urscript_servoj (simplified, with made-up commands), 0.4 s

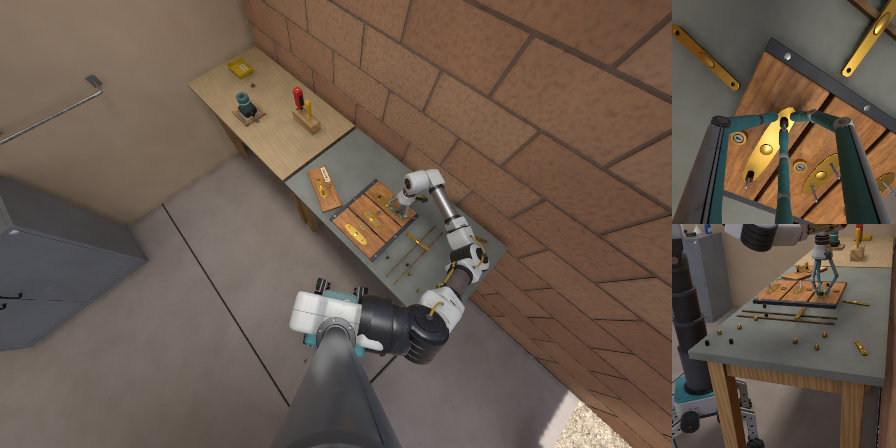R joints 54 37 -57 76 -120 92 64, 582 -211 35, -1 0 -100, -82 57 0, 21, tips 0 -17 199, 15 9 199, -15 8 200. Torso joints 464. Base. Camera 34 3 1123, 35 8 -93, 21 -98 0
servoj([0.9391, 0.6539, -0.9884, 1.3233, -2.0892, 1.5995, 1.1201])
rq_move(224)
set_thumb([0.000, -0.017, 0.199])
set_index([0.015, 0.009, 0.199])
set_middle([-0.015, 0.008, 0.200])
set_torso([0.464])
set_base([0.000, 0.000, 0.0000])

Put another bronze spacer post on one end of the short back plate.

servoj([0.8965, 0.7550, -0.9740, 1.4803, -2.0561, 1.6185, 1.1721])
rq_move(217)
set_thumb([0.000, -0.019, 0.199])
set_index([0.017, 0.010, 0.199])
set_middle([-0.017, 0.010, 0.199])
